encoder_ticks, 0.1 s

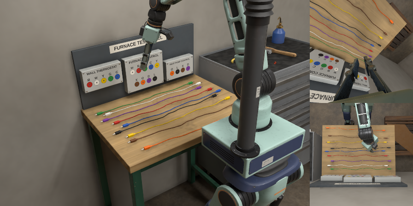R joints -6 14 5 102 13 50 -44, 530 147 276, 21 23 -95, -74 67 0, 21. Torso joints 407. Base. Camera -622 742 785, 77 -42 -48, -51 -86 -6
1975,2208,2103,3206,2193,2620,1549,21,407,0,0,2048

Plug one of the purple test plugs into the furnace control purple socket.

2001,2266,2145,3207,2253,2555,1413,21,407,0,0,2048
